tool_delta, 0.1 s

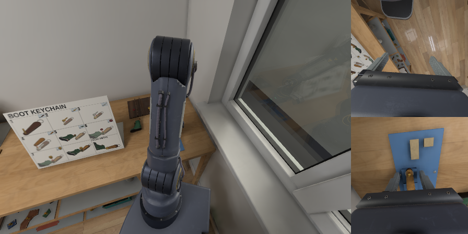R -14 663 414, 0 100 0, -96 0 -29, 52. L -457 248 -193, 0 100 0, -22 0 -98, 110. Base. Head -77 51. Camera 700, 0 77 63, 100 0 0

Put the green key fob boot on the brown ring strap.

R499501487500500500500 L500500500 B500500500 E500500
